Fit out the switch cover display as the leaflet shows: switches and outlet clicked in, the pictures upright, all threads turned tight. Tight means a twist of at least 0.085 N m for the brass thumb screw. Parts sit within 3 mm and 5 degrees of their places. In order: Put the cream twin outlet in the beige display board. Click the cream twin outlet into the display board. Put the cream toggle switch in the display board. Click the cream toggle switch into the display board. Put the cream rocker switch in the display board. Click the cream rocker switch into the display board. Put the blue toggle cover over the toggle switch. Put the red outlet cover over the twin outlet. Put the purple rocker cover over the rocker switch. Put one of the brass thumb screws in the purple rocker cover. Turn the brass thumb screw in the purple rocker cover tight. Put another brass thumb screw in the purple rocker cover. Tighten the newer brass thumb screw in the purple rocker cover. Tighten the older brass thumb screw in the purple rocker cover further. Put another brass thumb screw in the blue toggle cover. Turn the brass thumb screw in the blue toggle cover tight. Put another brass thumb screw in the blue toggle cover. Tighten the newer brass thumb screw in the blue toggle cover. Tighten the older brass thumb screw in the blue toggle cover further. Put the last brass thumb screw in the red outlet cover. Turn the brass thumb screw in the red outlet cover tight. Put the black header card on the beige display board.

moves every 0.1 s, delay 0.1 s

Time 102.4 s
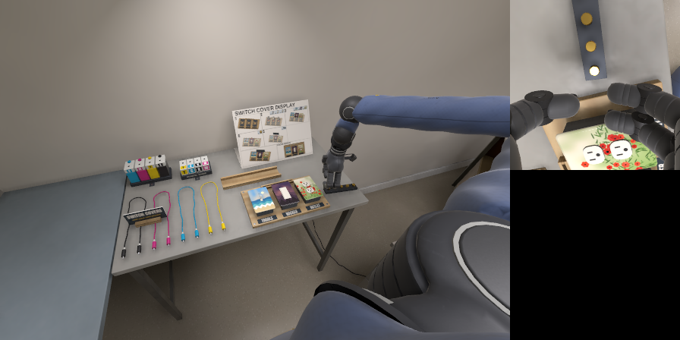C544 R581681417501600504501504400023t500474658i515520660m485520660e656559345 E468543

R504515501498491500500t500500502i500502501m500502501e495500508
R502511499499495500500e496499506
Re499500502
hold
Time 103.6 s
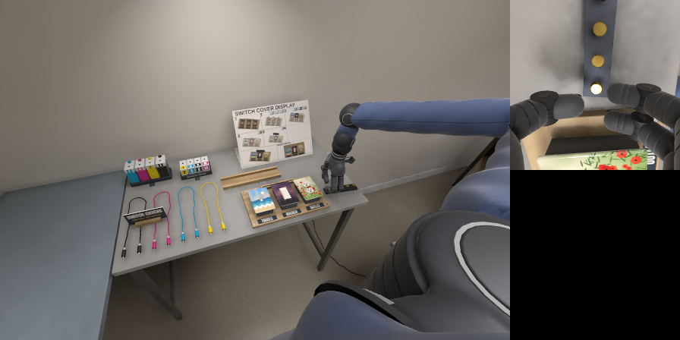C544 R583688417500600500517500401020t500478659i515520660m485520660e654560347 E468543

R499513497
R499514497500499500500
R499510499
R499506499501500500500
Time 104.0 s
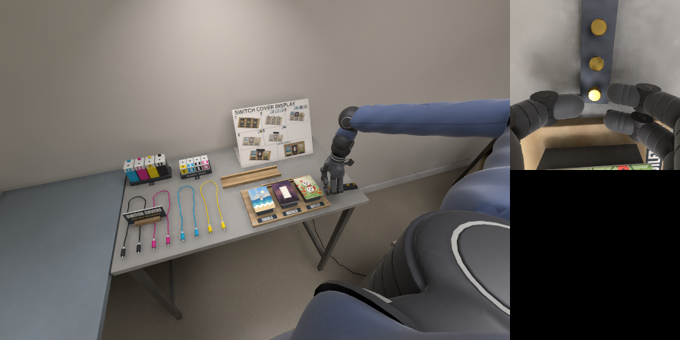C544 R583692417500600500518500402020t500478659i515520660m485520660e653560348 E468543

R500501498
hold
hold
hold
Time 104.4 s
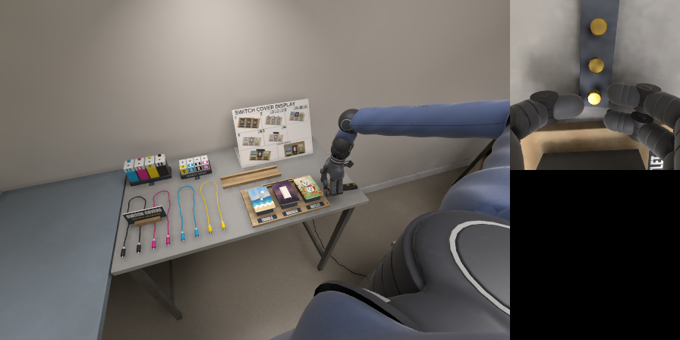C544 R583693417500600500518500402020t500478659i515520660m485520660e653560348 E468543

hold
hold
R500497499
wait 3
R500499498
R500500498t500505500i500496500m500496500
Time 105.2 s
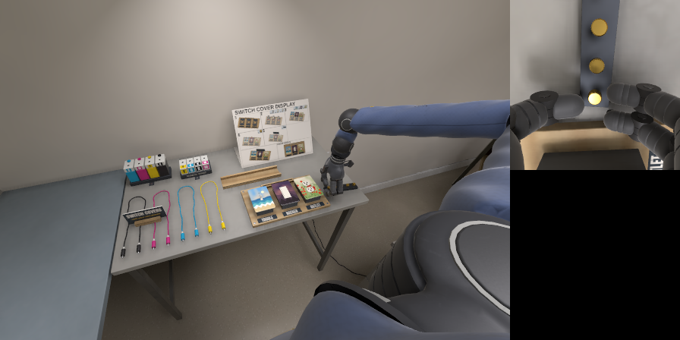C544 R583693417500600500518500402020t500478659i515520660m485520660e653560348 E468543

Rt500506500i500495500m500495500
R499499499
Rt500504500i500495500m500495500
Rt500503500i500495500m500495500
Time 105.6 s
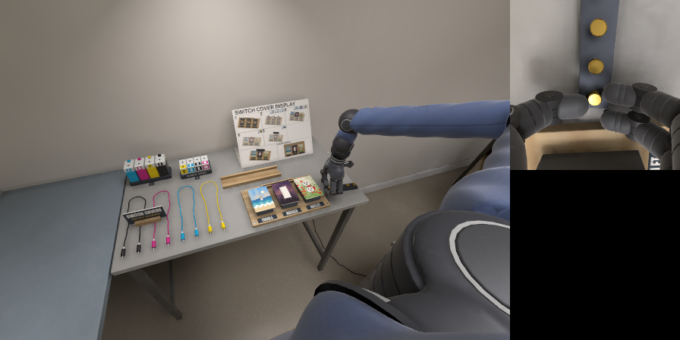C544 R584693417500600500518500402011t500483659i515516660m485516660e653560348 E468543

Rt500503500i500495500m500495500
Rt500498499i500501500m500495500
Rt500498499m500495500
Rt500501499i500498499m500500499
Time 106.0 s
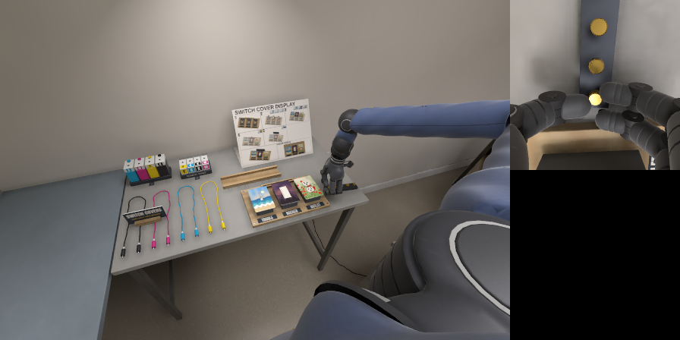C544 R583693417500600500518500402005t500484659i515514661m485511660e653560348 E468543

Rt500504499i500496499m500500499
Rt500505498i500495498m500500499
hold
Ri500496498
